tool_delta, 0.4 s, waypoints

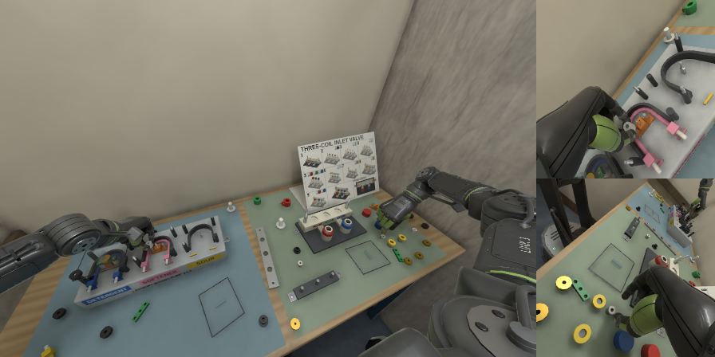R 444 554 409, 0 100 -1, -93 0 -37, 14, tips 15 26 124, 15 67 126, 7 43 74, -10 40 66, -21 39 60. L -375 503 319, 0 100 0, 0 0 -100, 2, tips 15 -35 124, 16 -60 125, 6 -45 63, -11 -43 56, -22 -42 51. Base. Camera 1454, 0 61 79, 100 0 0

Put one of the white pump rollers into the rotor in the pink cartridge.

R500500500500500500501t501500500i500500500m500500500r500500500l500500500 L497500505500500500498t501488496i502511497m500500500r500500500l501500500 B500500500
